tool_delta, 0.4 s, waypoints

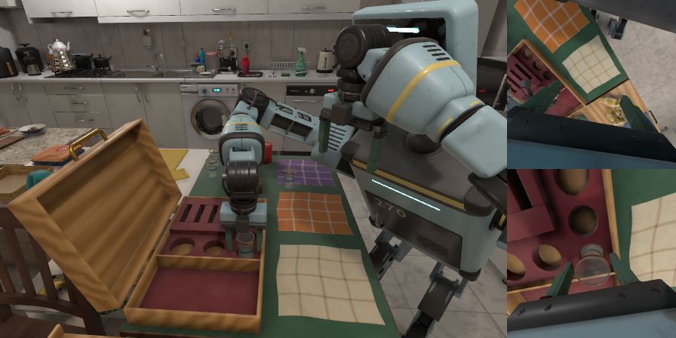R -30 523 568, 0 100 0, 100 0 -7, 66. L 188 249 531, 0 100 0, 59 0 -81, 110. Base. Camera 1386, -1 46 89, 100 1 0

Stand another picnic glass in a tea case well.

R514497417500500500500 L500500500 B500500500
